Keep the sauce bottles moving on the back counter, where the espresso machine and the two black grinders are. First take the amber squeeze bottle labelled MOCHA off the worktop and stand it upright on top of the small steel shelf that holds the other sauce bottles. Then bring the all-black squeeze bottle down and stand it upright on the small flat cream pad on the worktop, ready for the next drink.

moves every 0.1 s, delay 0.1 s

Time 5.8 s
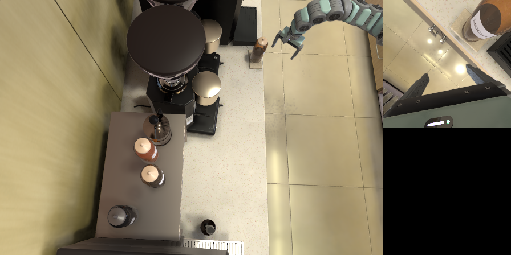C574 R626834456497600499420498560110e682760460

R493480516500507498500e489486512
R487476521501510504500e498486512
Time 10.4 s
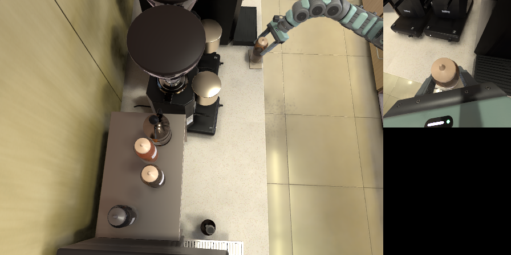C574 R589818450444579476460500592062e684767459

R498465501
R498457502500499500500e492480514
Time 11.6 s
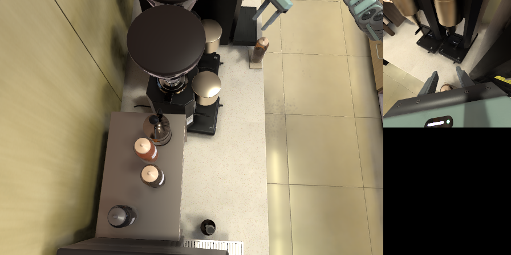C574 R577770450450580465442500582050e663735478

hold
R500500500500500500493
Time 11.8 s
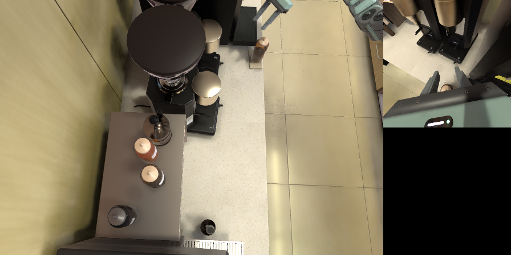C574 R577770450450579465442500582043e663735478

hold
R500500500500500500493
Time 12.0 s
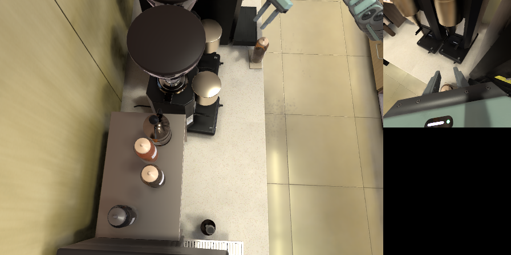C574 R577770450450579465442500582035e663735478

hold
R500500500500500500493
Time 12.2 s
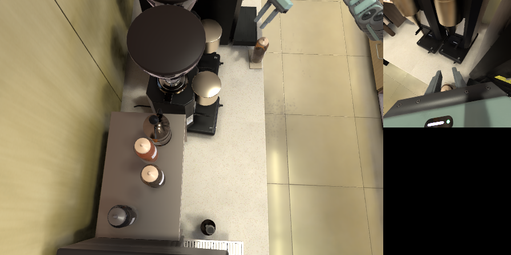C574 R577770450450579465442500582028e663735478

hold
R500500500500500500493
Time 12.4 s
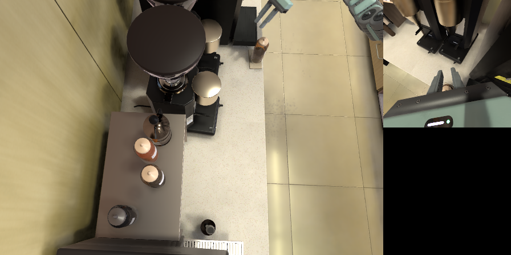C574 R577770450450579465442500582021e663735478

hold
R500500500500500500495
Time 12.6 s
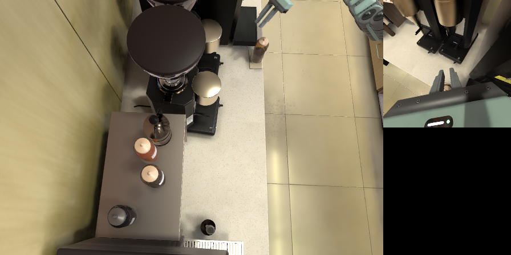C574 R577770450450579465442500582014e663735478

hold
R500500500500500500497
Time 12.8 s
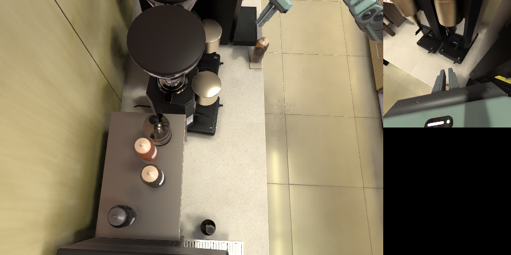C574 R577770450450579465442500582008e663735478

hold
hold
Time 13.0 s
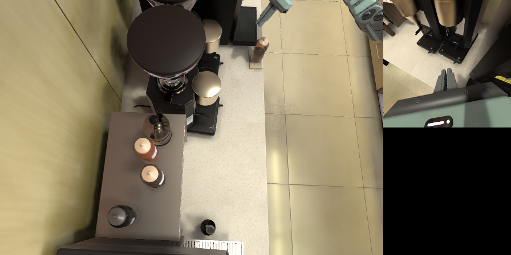C574 R577770450450579465442500582001e663735478

R506506501500501500540
R513513502500503500540
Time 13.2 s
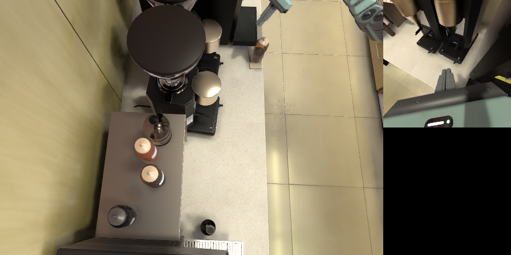C574 R577770450450579465442500582001e665735478

R519521504500504500540
R522525505500505500540
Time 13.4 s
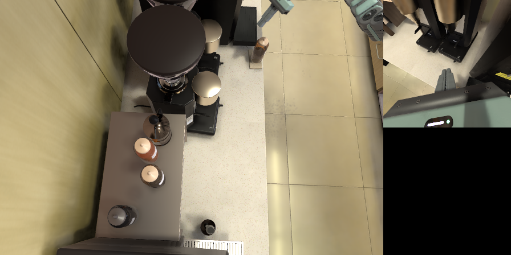C574 R581774451450580466445500583002e670738478

R527532505500506500540e537525490
R530536505500507500540e539529486
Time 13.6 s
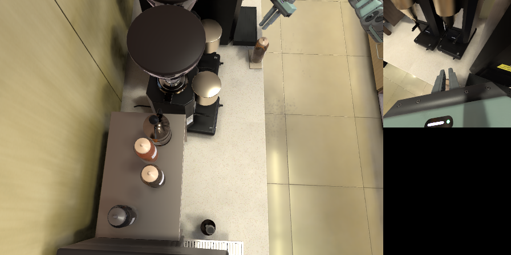C574 R586780452449580468448500585020e678742476

R529536505500506500540e539522486
R526535505500506500540e537516486
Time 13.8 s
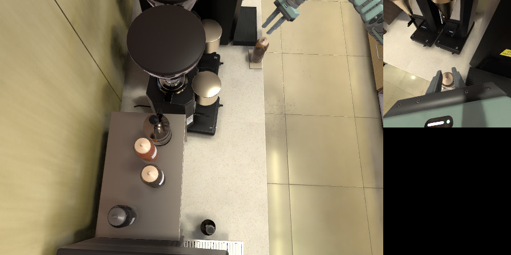C574 R593788453447580471453500588038e686747473

R523533505500505500540e531518485
R519528504500504500540e522522483
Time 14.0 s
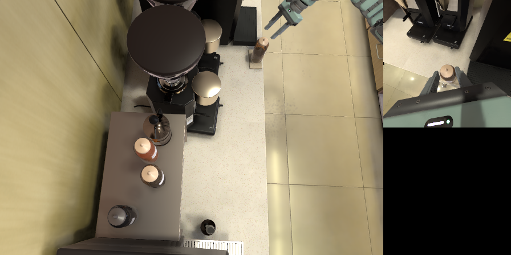C574 R598795454445580474456500590056e693751470

R514522503500503500500e516519485
R510515502500502500500e512510491
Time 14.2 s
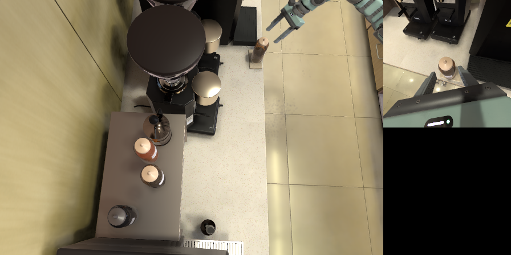C574 R602801455445579475459500591074e697756466

R506508501
hold
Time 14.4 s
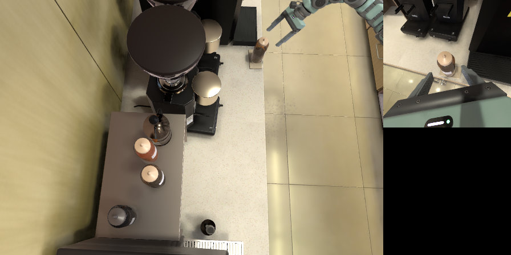C574 R604804455444579476460500592091e698757465

hold
hold
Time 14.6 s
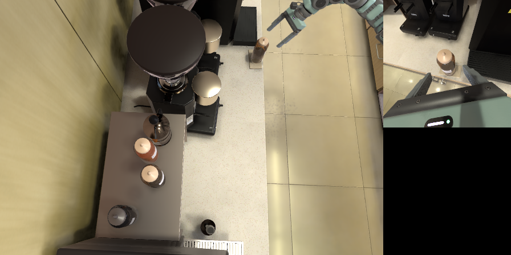C574 R604804455444579476460500592091e698757465

R493507497
R486515494
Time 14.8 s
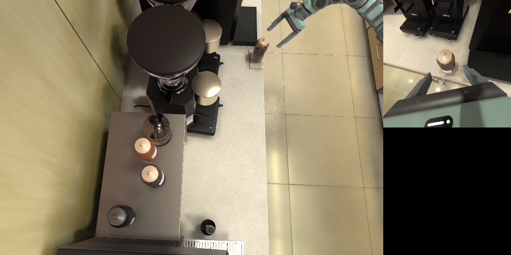C574 R603805455444580476460500592091e697757465

R480522491
R477525491
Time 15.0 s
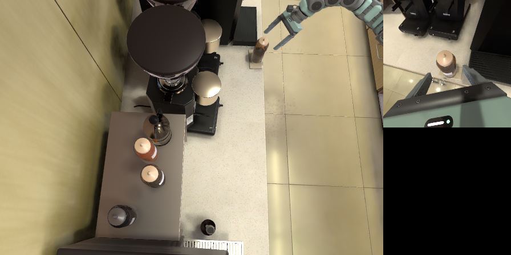C574 R599810453445579475460500591091e694760464

R476522491
R480519493
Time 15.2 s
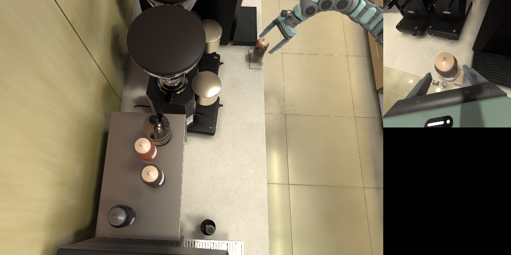C574 R594815451445580475459501591091e689763462

R484515494
R488510495
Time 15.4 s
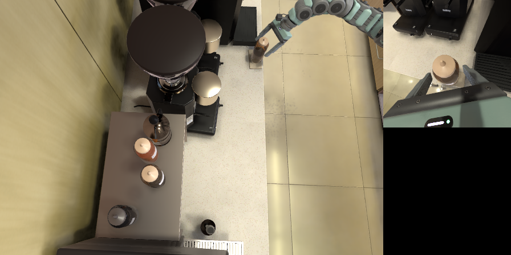C574 R590819449445580475459500591091e686765461

R494505498
R499502500500501500500
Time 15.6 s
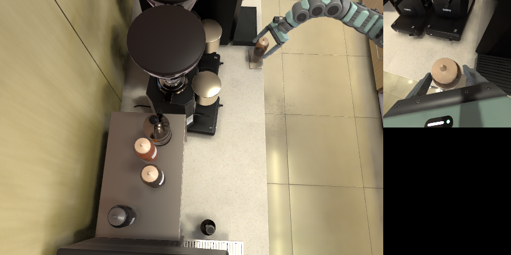C574 R589820449444579475460500591091e684766461

hold
R500500501500500500465
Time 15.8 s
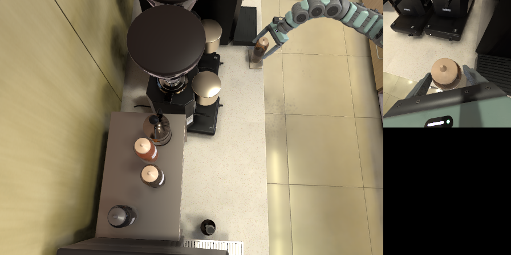C574 R589820449444579476460500592091e685766461

hold
R500500500
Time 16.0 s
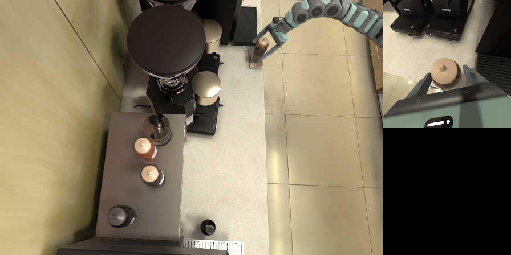C574 R589820449444579476460500592091e685766461

hold
hold
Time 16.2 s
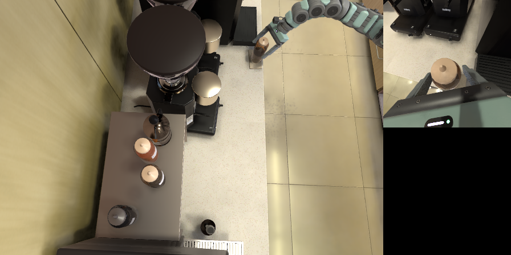C574 R589820449444579476460500592080e685766461

hold
hold
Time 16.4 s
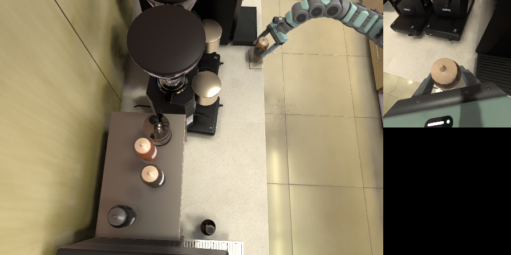C574 R589820449444579476460500592063e685766461

hold
hold
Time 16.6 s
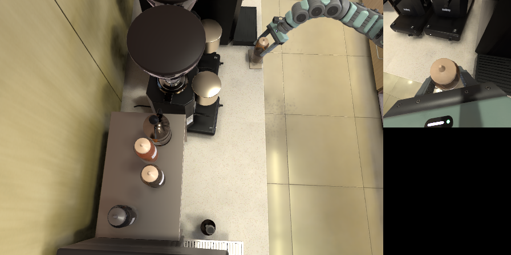C574 R589820449444579476460500592062e685766461

R500500499500500500493
R500500499500500500504
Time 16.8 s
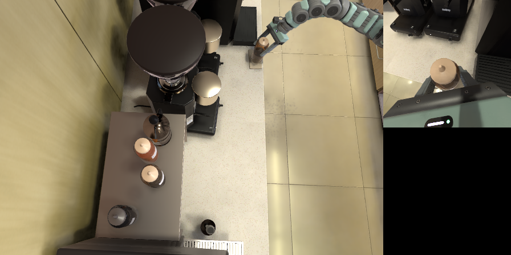C574 R589820449444579476460500592062e685766461

hold
hold
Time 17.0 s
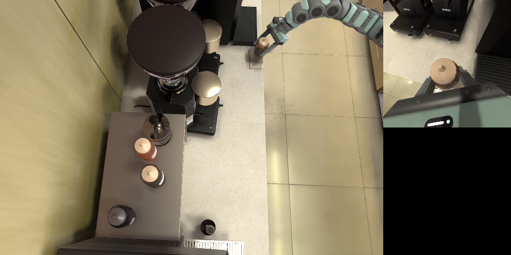C574 R589820449444580476460500592062e685766460

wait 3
R500491500500500500492e501493504
R500481500e500489506
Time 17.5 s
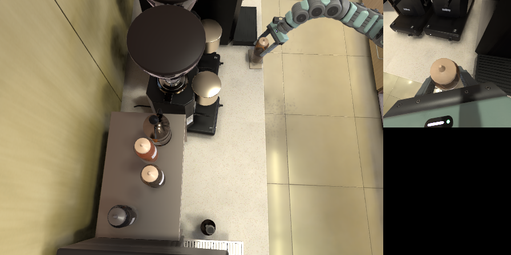C574 R589819449444580476460500592062e685765461

R499470501e499485508
R498462500e497484509
